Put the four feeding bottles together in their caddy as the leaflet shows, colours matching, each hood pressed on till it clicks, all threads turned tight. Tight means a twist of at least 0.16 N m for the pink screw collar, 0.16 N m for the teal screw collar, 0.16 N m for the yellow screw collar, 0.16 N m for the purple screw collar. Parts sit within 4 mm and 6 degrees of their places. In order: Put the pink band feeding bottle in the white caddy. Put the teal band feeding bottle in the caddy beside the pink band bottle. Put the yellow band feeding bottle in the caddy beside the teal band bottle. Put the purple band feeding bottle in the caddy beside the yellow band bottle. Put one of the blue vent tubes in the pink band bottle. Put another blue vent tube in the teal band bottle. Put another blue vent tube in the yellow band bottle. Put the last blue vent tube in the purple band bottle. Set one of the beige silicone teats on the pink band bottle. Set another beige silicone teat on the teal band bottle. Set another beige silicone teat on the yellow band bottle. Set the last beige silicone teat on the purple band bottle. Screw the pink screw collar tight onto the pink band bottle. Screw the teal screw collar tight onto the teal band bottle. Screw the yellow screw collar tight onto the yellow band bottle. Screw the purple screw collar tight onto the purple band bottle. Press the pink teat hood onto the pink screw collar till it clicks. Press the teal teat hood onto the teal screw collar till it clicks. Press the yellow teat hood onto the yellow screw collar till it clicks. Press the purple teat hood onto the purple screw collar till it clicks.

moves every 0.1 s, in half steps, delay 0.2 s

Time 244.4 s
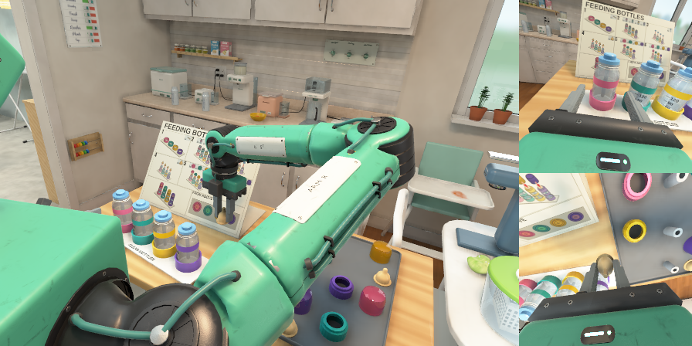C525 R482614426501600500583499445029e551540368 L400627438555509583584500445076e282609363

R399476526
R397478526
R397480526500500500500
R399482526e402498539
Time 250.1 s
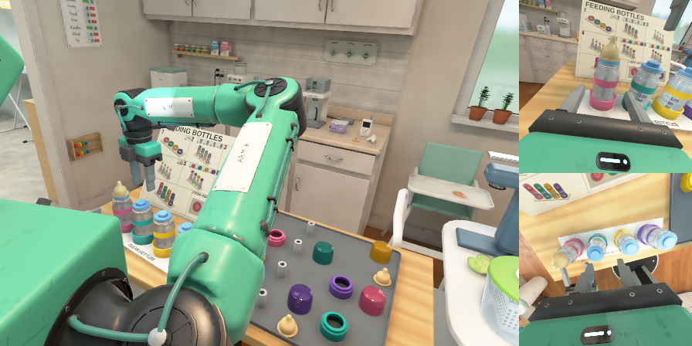C525 R431597431501600500584500445044e511531386 L400627438555509583584500445076e282609363

R590520435e589502458
R590518437e589508454
R590518437e588510448
R590520437e585514444
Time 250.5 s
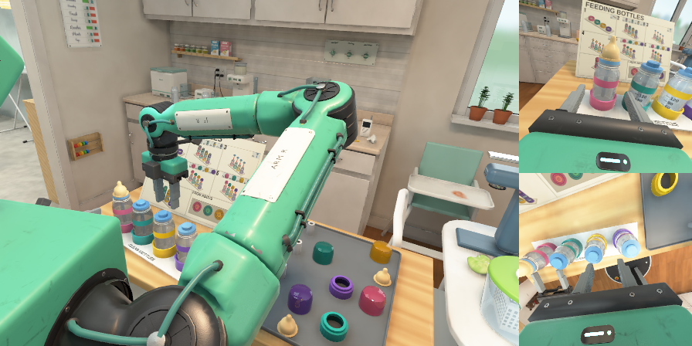C525 R450601418501600500584500445044e531530377 L400627438555509583584500445076e282609363

R590520437e583518440
R588520438e582520434
R589522440500500500500e577526429
R589526440e575530425
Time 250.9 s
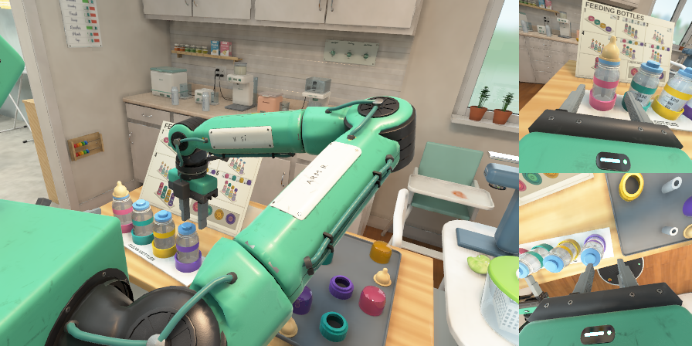C525 R471606403500600500584500445044e550532364 L400627438555509583584500445076e282609363

R587528440e572532420
R587530440
R585530440
R585528440
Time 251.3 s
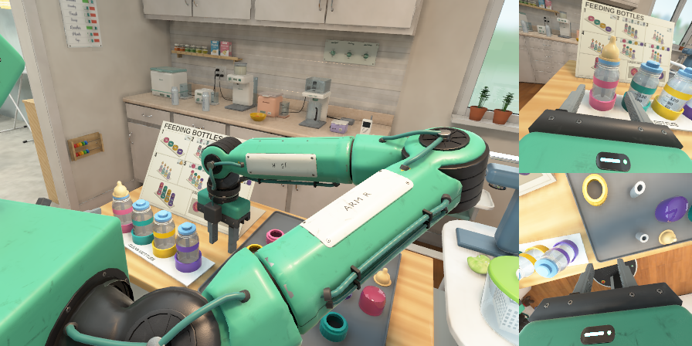C525 R490612390500600500584500445044e567538347 L400627438555509583584500445076e282609363

R587528440
R585528440e545556387
R585528440e534558382
R578528447
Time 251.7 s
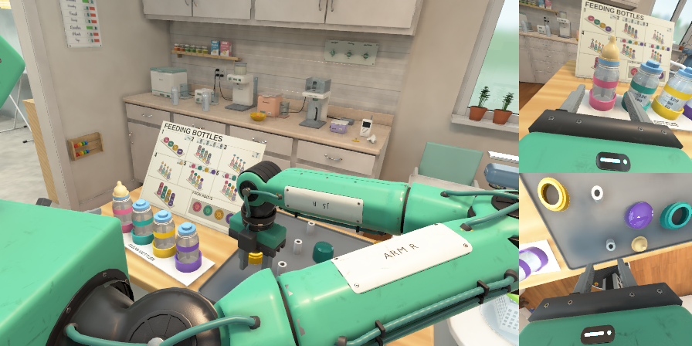C525 R509619377500600500584500445044e580550325 L400627438555509583584500445076e282609363

R565530455
R548528467
R528524480
R513516490
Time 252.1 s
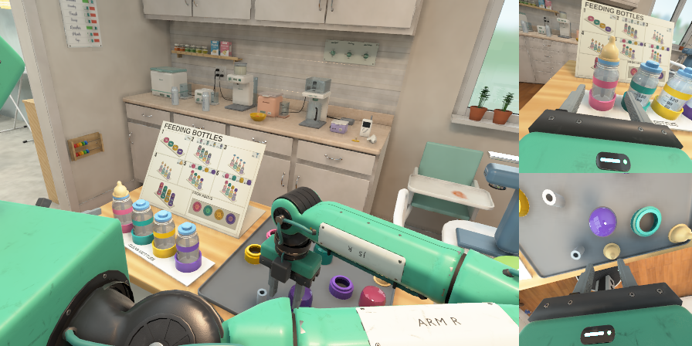C525 R523625367499600500584500445044e586564300 L400626437555509583584501445076e282609363

hold
R500500498
hold
hold
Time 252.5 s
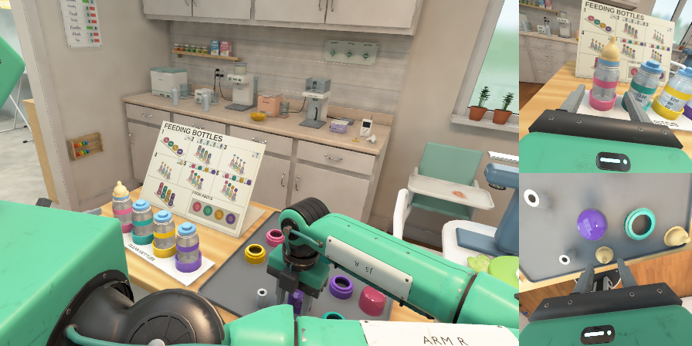C525 R527629365500600500584500445044e586568294 L400627438555509583584501445076e282609363

hold
hold
hold
R496498501
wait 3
R498512498
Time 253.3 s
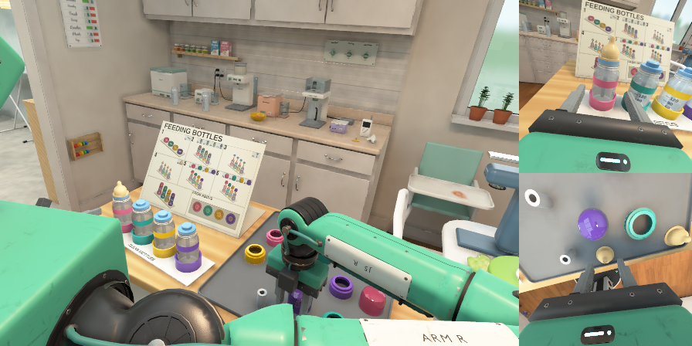C525 R526629365500600500584500445044e586567295 L400627438555509583584500445076e282609363

R496528499
R496544499
R498550498
R500542498
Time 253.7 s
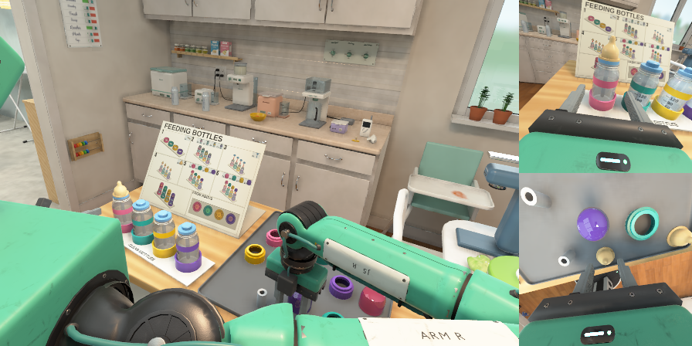C525 R526632365500600499584500445044e586567296 L400627438555509583584501445076e282609363

R500526498
R500510498
R500502498
hold
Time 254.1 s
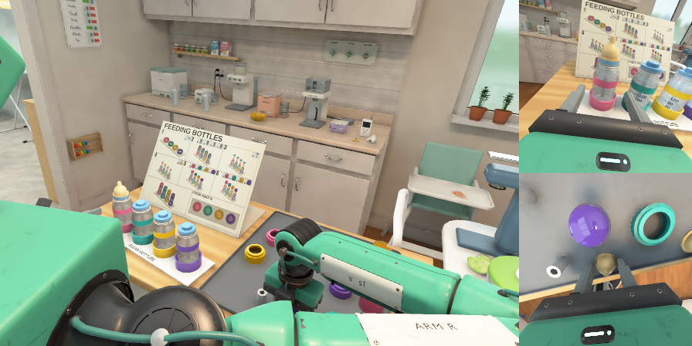C525 R526641365500600499584499445044e586568298 L400627438555509583584501445076e282609363

hold
hold
R498498498500500500497
hold
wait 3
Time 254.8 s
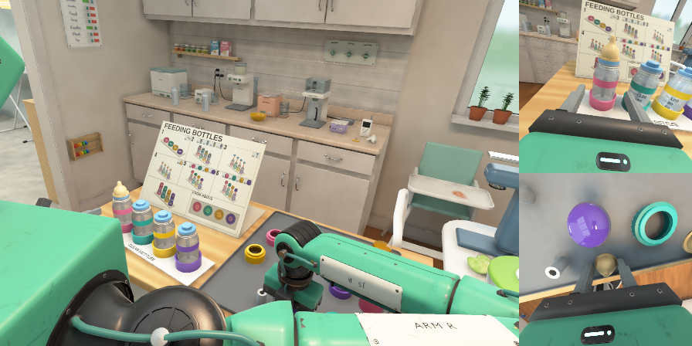C525 R526641365500600499584500445044e586568298 L400627438555509583584501445076e282609363

R500498498500500500497
hold
R500498498502500500497
hold
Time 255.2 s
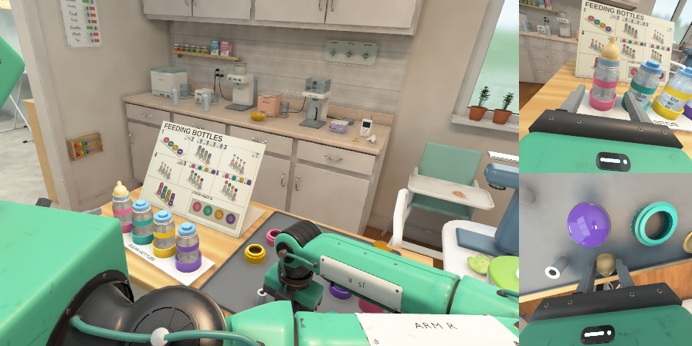C525 R526641365500600499584500445038e586568298 L400627438555509583584501445076e282609363

R500500498500500500497
hold
R500500498500500500497
hold
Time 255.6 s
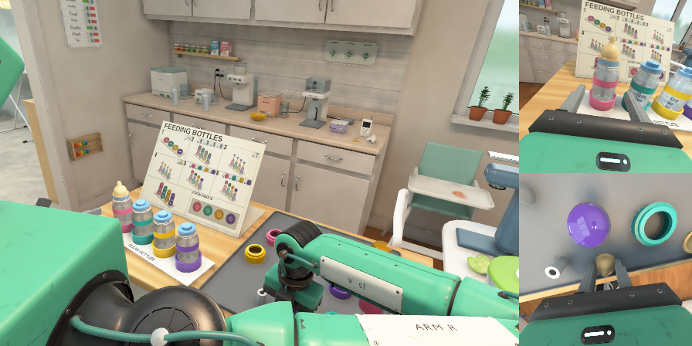C525 R526641365500600500584500445034e586568297 L400627438555509583584501445076e282609363

hold
R498490498500500500497
R498474498
R493454505
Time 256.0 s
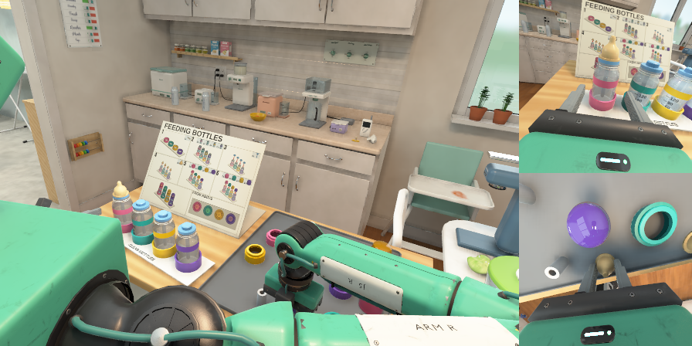C525 R526641365500600500584500445032e586568297 L400627438555509583584500445076e282609363

R481434511
R461428525500500500497
R437440541
R422454551
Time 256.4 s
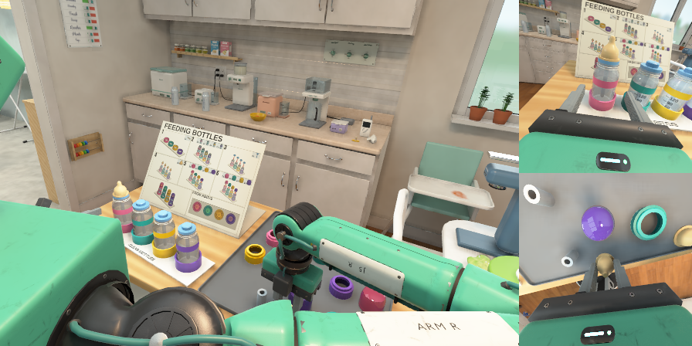C525 R523630367500600500584500445030e586567298 L400626437555509583584501445076e282609363

R416460554
R416462554e456438619
R416462554
R416462554
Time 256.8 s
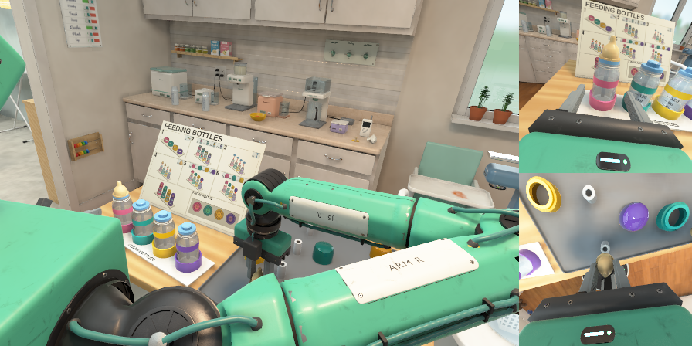C525 R507620379500600500584499445029e582555322 L400627438555509583584500445076e282609363

R418462553500500500497
R418462553e435458590
R418462553e430460582
R418464553e430466576
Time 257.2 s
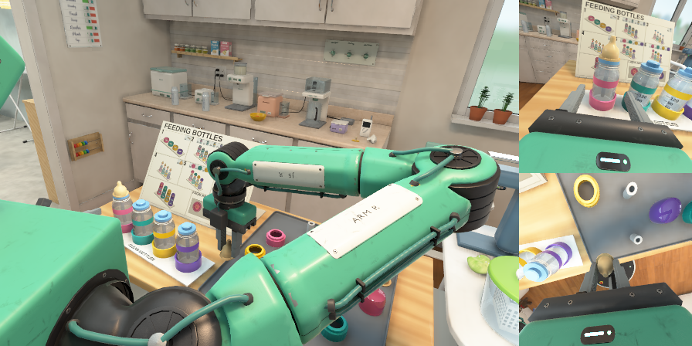C525 R489612391501600499583499445029e570544345 L400627438555509583584500445076e282609363

R417468556e427474572
R417476556e421482571
R415484558e418488568
R415490558e416492564
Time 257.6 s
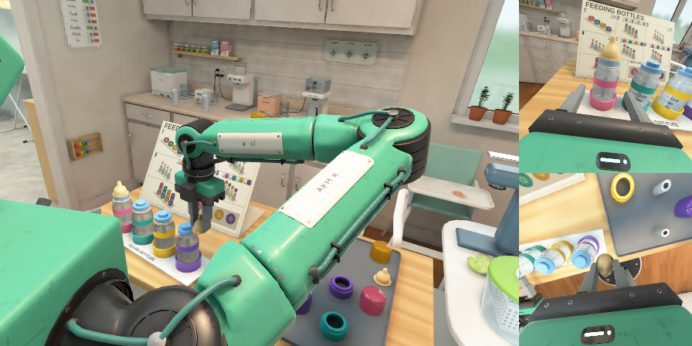C525 R471605404501600499583499445028e555536362 L400627438555509583584500445076e282609363

R413492558e415498560
R413494558e413502556
R415494558e412506550
R417494558e407508547
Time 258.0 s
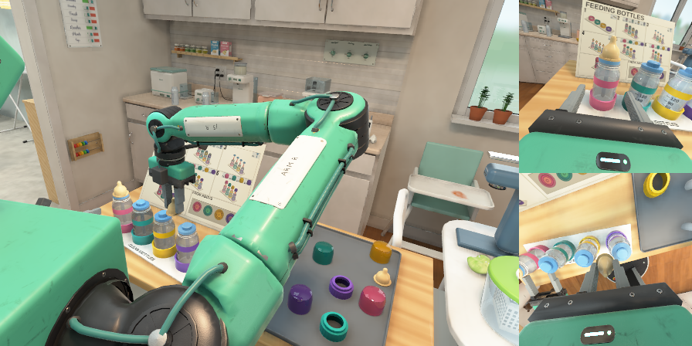C525 R455603415501600499583499445028e536533376 L400627438555509583584500445076e282609363

R417494556e409510541
R424498551e414514536
R439510543e427518528
R460518530
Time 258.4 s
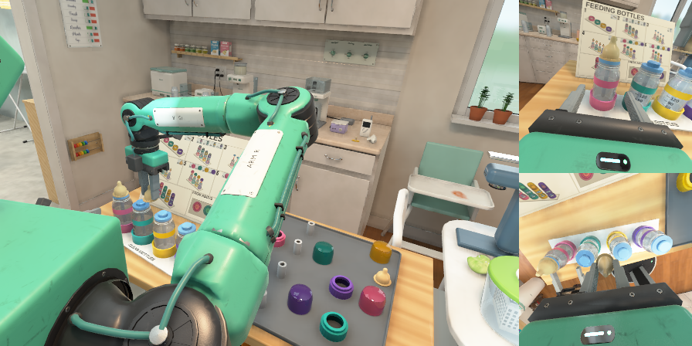C525 R434602430501600499583499445028e517534386 L400627438555509583584500445076e282609363

R480522517
R495516507
R500508500
hold
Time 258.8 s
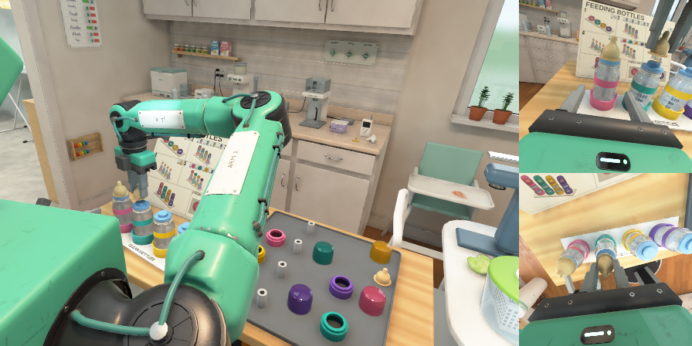C525 R425606436501600500583499445028e505538390 L400627438555509583584500445076e282609363

hold
hold
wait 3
R505498495
hold
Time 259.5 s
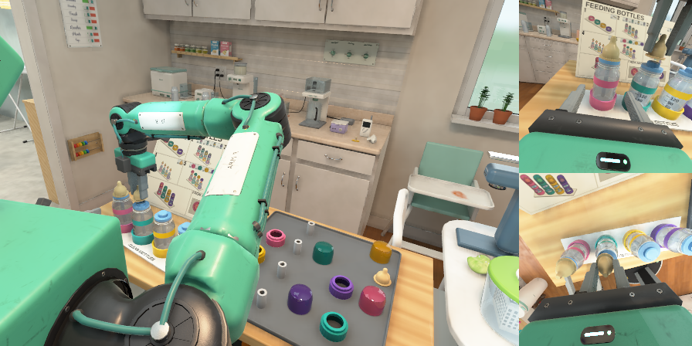C525 R425607436501600500583499445028e505538391 L400627438555509583584500445076e282609363

hold
hold
R502506498
R503512495
R503514495
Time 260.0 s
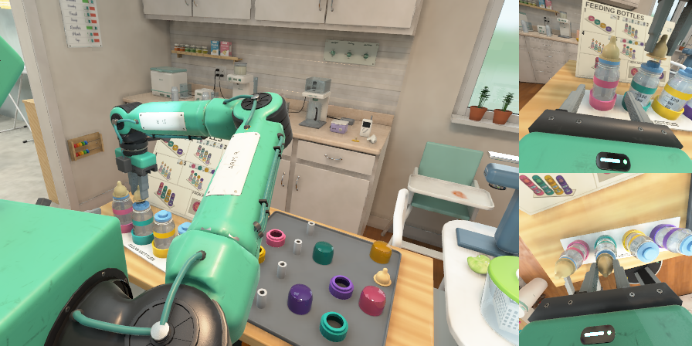C525 R426607436501600500583499445028e505538390 L400627438555509583584500445076e282609363

R504510497
R502506498
R502506498
hold
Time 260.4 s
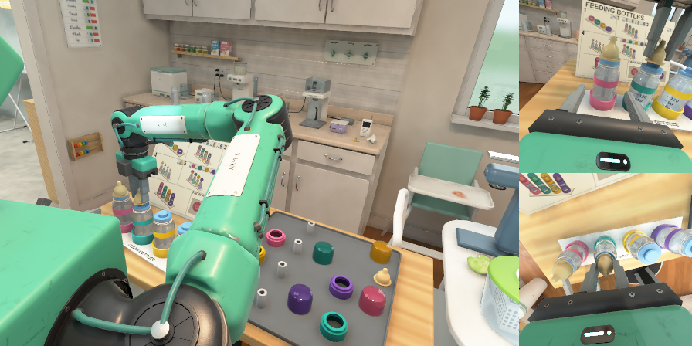C525 R426609435501600500583499445028e506540391 L400627438555509583584500445076e282609363

hold
R502508498500500500505
R502510498
R502506498
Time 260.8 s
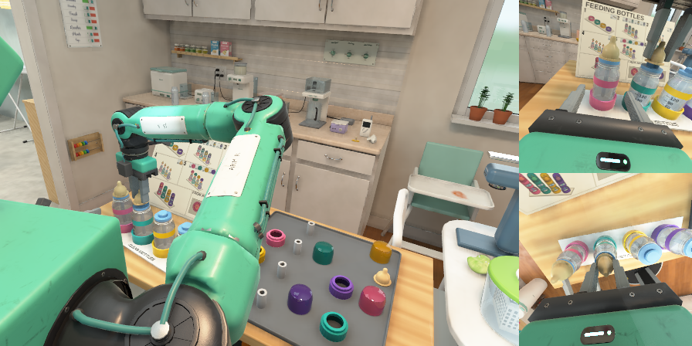C525 R426610435501600500583499445028e506540391 L400627438555509583584500445076e282609363

R502506498
hold
hold
hold
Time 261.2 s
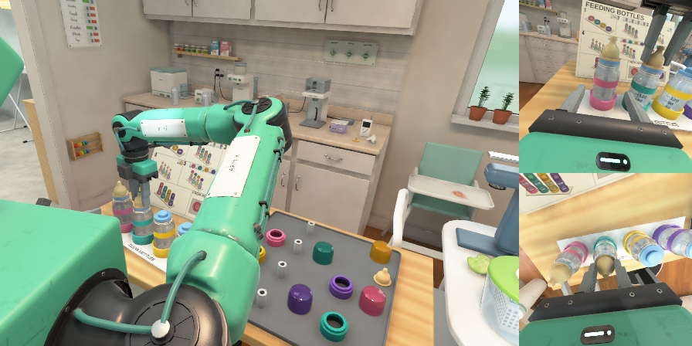C525 R426612436501600500583499445033e506541391 L400627438555509583584500445076e282609363

R502498498500500500511
hold
hold
hold
R501488496
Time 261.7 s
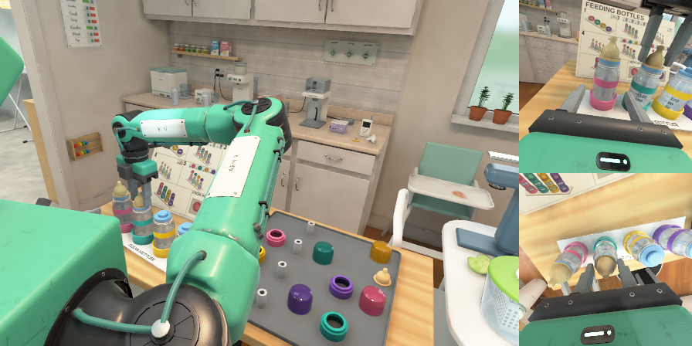C525 R426612436501600500583499445045e506541391 L400627438555509583584500445076e282609363

R502472498
R510448497
R520424495500504500500
R545428490500508500500
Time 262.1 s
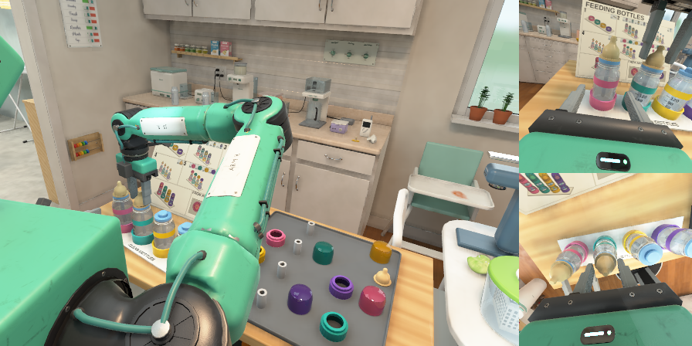C525 R426609436501600500583499445045e506540391 L400627438555509583584500445076e282609363

R576456484500514500500e563474471
R600490480500520500500e582486467
R610508479500522500500e590498466
R610516479500520500500e590506464
